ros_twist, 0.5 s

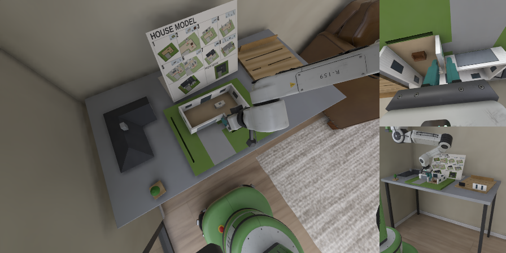R 616 -85 846, 44 -1 -90, 2 100 0, 21. Base. Head -29 69. Camera 491 168 1348, 32 -17 -93, -48 -88 0

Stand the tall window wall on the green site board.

twist: {linear: {x: 0.004, y: -0.103, z: 0.132}, angular: {x: 0.00, y: 0.00, z: -0.34}}
gripper: {position: 0.026}
cmd_vel: {linear: {x: 0.000, y: 0.000}, angular: {z: 0.000}}
head: {pan: 0.00, tilt: 0.00}
